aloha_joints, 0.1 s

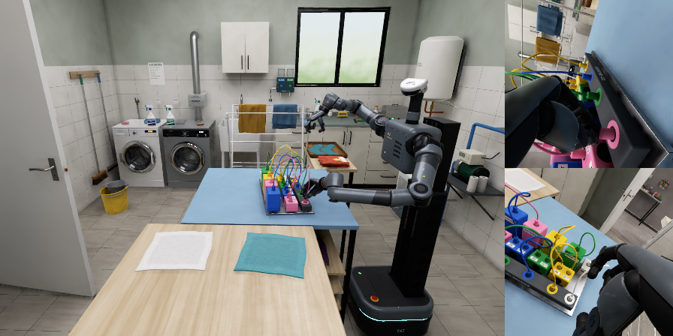R joints 74 96 -49 131 89 -71 62, 514 -207 331, -3 15 -99, 100 2 -3, 31, tips 17 14 109, 27 79 110, 6 44 75, -13 40 67. L joints 30 54 -33 83 -70 46 75, 621 152 81, 59 -20 -78, 9 98 -19, 0, tips 14 -38 124, 23 -47 124, 6 -50 125, -13 -48 121. Torso joints 704. Base. Camera 956 1526 736, -4 -94 -34, -100 4 0
[0.515, 0.939, -0.574, 1.455, -1.218, 0.810, 1.301, 0.00, 0.014, -0.038, 0.124, 0.023, -0.047, 0.124, 0.006, -0.050, 0.125, -0.013, -0.048, 0.121, 1.298, 1.673, -0.853, 2.294, 1.562, -1.247, 1.075, 0.33, 0.017, 0.014, 0.109, 0.027, 0.079, 0.110, 0.006, 0.044, 0.075, -0.013, 0.040, 0.067, 0.704, 0.000, 0.000, 0.000]

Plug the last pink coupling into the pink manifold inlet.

[0.519, 0.910, -0.593, 1.397, -1.222, 0.821, 1.269, 0.00, 0.017, -0.049, 0.121, 0.024, -0.044, 0.123, 0.006, -0.046, 0.123, -0.013, -0.048, 0.121, 1.303, 1.644, -0.861, 2.271, 1.551, -1.261, 1.073, 0.33, 0.017, 0.014, 0.110, 0.027, 0.079, 0.110, 0.006, 0.044, 0.074, -0.013, 0.040, 0.066, 0.703, 0.000, 0.000, 0.000]
